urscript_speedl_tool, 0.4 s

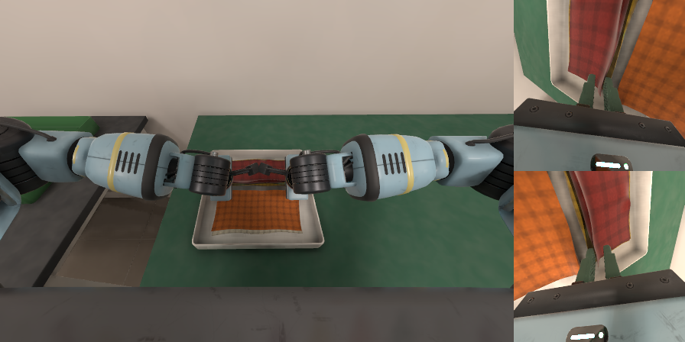R 99 436 310, -1 84 54, -1 -54 84, 16. L -90 437 309, 0 84 55, 1 55 -84, 16. Base. Head 0 52. Camera 482, 0 79 62, 100 0 0

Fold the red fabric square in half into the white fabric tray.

speedl(in_tool([-0.002, -0.011, -0.049, 0.00, 0.00, 0.00]), a=5) # right
rq_move(211) # right
speedl(in_tool([0.000, 0.010, -0.049, 0.00, 0.00, 0.00]), a=5) # left
rq_move(211) # left
set_base([0.000, 0.000, 0.000])
set_head([0.00, 0.00])
